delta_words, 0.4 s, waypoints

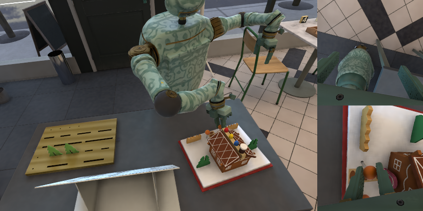R 256 703 569, 20 94 -28, 57 -34 -75, 23. L 565 563 970, 0 100 0, 14 0 -99, 110. Base. Camera 763, -5 69 73, 100 7 0

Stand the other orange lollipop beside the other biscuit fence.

R down 15 near 1 tipaway 0 close 3 L left 1 up 1 near 1 B500500500
